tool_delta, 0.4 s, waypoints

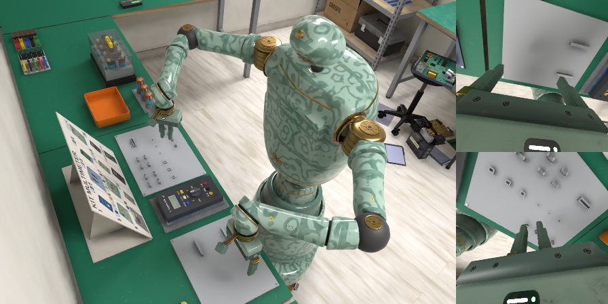R -148 1057 1044, 0 100 0, -98 0 21, 19. L 117 1026 549, 0 100 0, -48 0 88, 110. Base. Camera 1953, 6 73 68, 100 -8 0

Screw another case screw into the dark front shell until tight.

R430520516500500416500 L500500500500500500500 B500500500
